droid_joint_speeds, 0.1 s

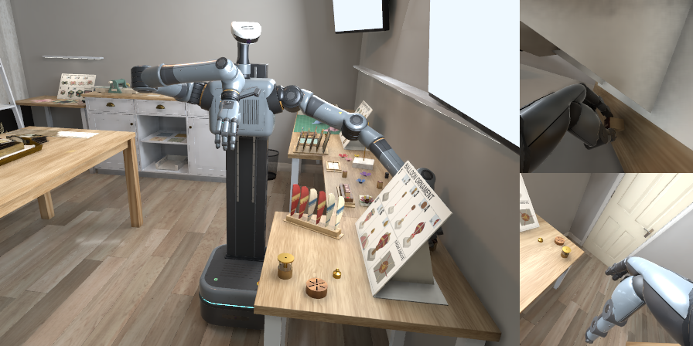R joints 95 46 -66 104 -111 89 -103, 504 39 324, 0 0 -100, 100 0 0, 96, tips 17 -13 122, 29 106 123, 6 107 125, -18 107 121. L joints 25 72 -64 36 9 30 47, 558 723 33, 33 38 -86, -90 41 -16, 8, tips 17 -27 123, 25 -59 125, 6 -43 74, -13 -40 65. Torso joints 628. Base. Camera 1653 262 632, -94 -10 -34, -12 99 2

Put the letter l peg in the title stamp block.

[0.00, 0.00, 0.00, 0.00, 0.00, 0.00, 0.00, 0.00, 0.000, 0.000, 0.000, 0.000, 0.000, 0.000, 0.000, 0.000, 0.000, 0.000, 0.000, 0.000, 0.00, 0.00, 0.00, 0.00, 0.00, 0.00, 0.00, 1.00, 0.000, 0.000, 0.000, 0.000, 0.000, 0.000, 0.000, 0.000, 0.000, 0.000, -0.001, -0.012, 0.000, 0.000, 0.000, 0.00]
